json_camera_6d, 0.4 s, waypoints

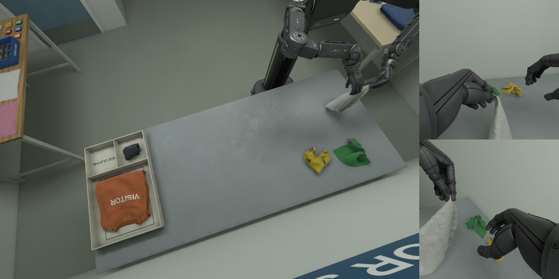R 765 -272 1019, 14 49 86, 45 74 -50, 35, tips 13 15 104, 18 63 105, 3 63 105, -10 63 102, -23 65 91. L 886 -297 1034, -66 54 52, -29 -83 48, 0, tips 13 -42 104, 19 -45 106, 3 -42 107, -11 -39 102, -23 -40 92. Base. Camera 1187, -7 -35 -93
{"right": {"position": [0.765, -0.272, 1.019], "rotation": [0.882, -0.457, 0.111, 0.448, 0.743, -0.498], "gripper": 0.035, "thumb": [0.013, 0.015, 0.104], "index": [0.018, 0.063, 0.105], "middle": [0.003, 0.063, 0.105], "ring": [-0.010, 0.063, 0.102], "little": [-0.023, 0.065, 0.091]}, "left": {"position": [0.886, -0.297, 1.034], "rotation": [-0.690, -0.163, -0.705, -0.292, -0.829, 0.478], "gripper": 0.000, "thumb": [0.013, -0.042, 0.104], "index": [0.019, -0.045, 0.106], "middle": [0.003, -0.042, 0.107], "ring": [-0.011, -0.039, 0.102], "little": [-0.023, -0.040, 0.092]}, "base": [0.000, 0.000, 0.000]}

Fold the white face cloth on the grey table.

{"right": {"position": [0.765, -0.272, 1.019], "rotation": [0.880, -0.462, 0.114, 0.453, 0.739, -0.498], "gripper": 0.036, "thumb": [0.013, 0.015, 0.104], "index": [0.018, 0.064, 0.105], "middle": [0.003, 0.064, 0.105], "ring": [-0.011, 0.063, 0.102], "little": [-0.024, 0.064, 0.092]}, "left": {"position": [0.886, -0.297, 1.033], "rotation": [-0.693, -0.164, -0.702, -0.295, -0.824, 0.483], "gripper": 0.001, "thumb": [0.020, -0.082, 0.074], "index": [0.014, -0.016, 0.090], "middle": [0.005, -0.026, 0.097], "ring": [-0.010, -0.040, 0.102], "little": [-0.023, -0.041, 0.092]}, "base": [0.000, 0.000, 0.000]}
